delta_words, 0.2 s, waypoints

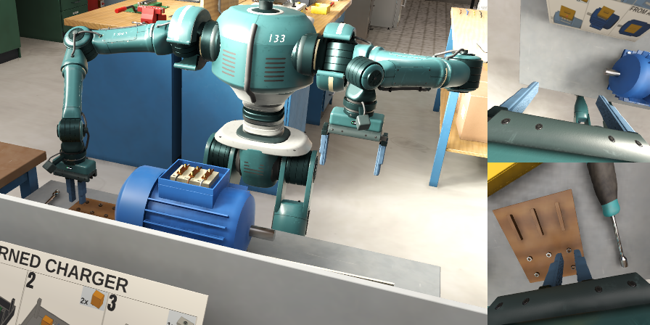R -433 800 1364, 0 100 0, -95 0 31, 22. L 265 525 1101, -1 100 0, -95 -1 31, 110. Base. Camera 850, 2 44 90, 100 -5 0

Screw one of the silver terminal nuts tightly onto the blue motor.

R down 6 tipaway 0 L right 0 B500500500
